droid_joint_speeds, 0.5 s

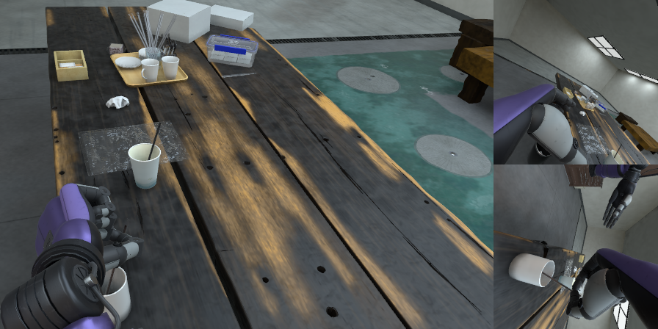R joints 68 58 -35 133 59 -64 -37, 782 -301 185, 84 -13 -52, 15 99 0, 0, tips 29 68 195, 32 94 198, 11 77 117, -17 73 105, -38 71 95. L joints 71 43 -38 146 20 -100 133, 743 222 305, 72 -62 -31, -66 -75 -5, 168, tips 26 18 216, 37 -182 218, 7 -183 219, -22 -184 213, -49 -181 180. Torso joints 236. Camera 323 -693 803, 77 26 -59, 39 -91 11

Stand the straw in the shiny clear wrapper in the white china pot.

[-0.06, 0.02, -0.01, 0.03, -0.05, 0.04, 0.01, 1.00, 0.000, 0.000, 0.000, 0.000, 0.000, 0.000, 0.000, 0.000, 0.000, 0.000, 0.000, 0.002, 0.000, 0.000, 0.000, 0.00, 0.00, 0.00, 0.00, 0.00, 0.00, 0.00, 0.00, 0.000, 0.000, 0.000, 0.000, 0.000, 0.000, 0.000, 0.000, 0.000, 0.000, 0.000, 0.000, 0.000, 0.000, 0.000, 0.000]
